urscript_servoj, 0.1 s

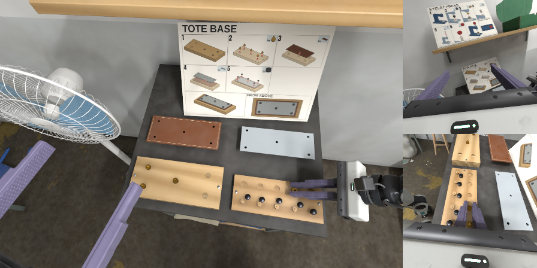R joints 3 79 -19 123 -87 44 -32, 413 -233 35, 35 58 -73, 85 -52 0, 15. L joints 44 36 2 134 -113 73 8, 488 148 424, 75 -65 -7, -66 -75 -7, 128. Torso joints 370. Base. Camera 364 10 691, 42 -6 -90, -31 -95 -8
servoj([0.0534, 1.3768, -0.3399, 2.1504, -1.5160, 0.7733, -0.5624]) # right
rq_move(226) # right
servoj([0.7646, 0.6296, 0.0326, 2.3306, -1.9746, 1.2812, 0.1453]) # left
rq_move(0) # left
set_torso([0.370])
set_base([0.000, 0.000, 0.0000])

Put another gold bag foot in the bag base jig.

servoj([0.0614, 1.3929, -0.3284, 2.1630, -1.5019, 0.7804, -0.5492]) # right
rq_move(255) # right
servoj([0.7640, 0.6297, 0.0335, 2.3309, -1.9740, 1.2812, 0.1450]) # left
